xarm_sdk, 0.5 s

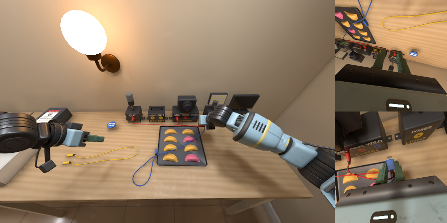R 615 -212 895, 57 3 -82, 1 -100 -2, 19. L 431 281 1006, 48 -36 -80, 33 92 -22, 32. Base. Head 0 41. Camera 166 0 1381, 75 0 -66, 0 -100 0
right.set_servo_cartesian([615.1, -212.3, 895.4, -178.3, -34.9, -0.3])
right.set_gripper_position(145)
left.set_servo_cartesian([431.1, 281.0, 1006.4, -164.8, 34.1, 169.2])
left.set_gripper_position(246)
base.move(0.0, 0.0, 0.0)
head.move(-0.1, 41.3)

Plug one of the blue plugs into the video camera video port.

right.set_servo_cartesian([621.5, -222.9, 892.8, -179.9, -35.4, -0.3])
right.set_gripper_position(0)
left.set_servo_cartesian([428.2, 325.6, 1014.1, -179.0, 37.7, 151.9])
base.move(0.0, -0.1, 0.0)
